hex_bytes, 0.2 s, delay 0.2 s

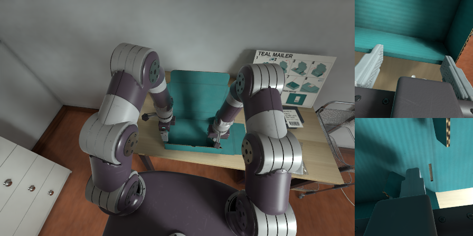R 194 758 359, 0 100 1, 100 0 -10, 0. L -56 703 391, -1 100 0, -9 0 -100, 93. Base. Camera 1531, 0 83 55, 100 0 0

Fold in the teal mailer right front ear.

7517A6800800800800FFF800800800800800800010800800800
